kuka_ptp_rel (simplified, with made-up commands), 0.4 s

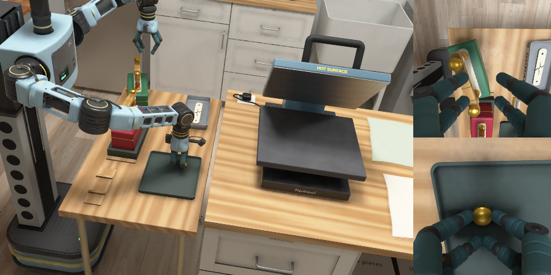R joints 86 22 -102 64 -88 76 -49, 576 -139 20, 0 0 -100, 0 -100 0, 18, tips 19 -17 130, 19 18 131, -19 6 126, -19 -5 127. L joints 114 72 -88 124 -69 106 55, 361 267 261, 0 0 -100, 100 -1 0, 35, tips 18 26 131, 19 -25 131, -19 -25 131, -19 25 131. Torso joints 652. Base. Camera 736 -1334 1090, -4 79 -61, 99 12 9

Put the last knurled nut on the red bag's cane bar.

R: PTP_REL {A1 5.08, A2 2.03, A3 -0.49, A4 4.21, A5 2.87, A6 3.03, A7 -1.07}
R: GRIP(3.4)
R: SET_index({index_x 0.0, index_y -1.3, index_z -0.4})
L: PTP_REL {A1 -0.07, A2 0.09, A3 -0.05, A4 0.16, A5 -0.08, A6 -0.11, A7 0.03}
SET_torso({t1 1.0})
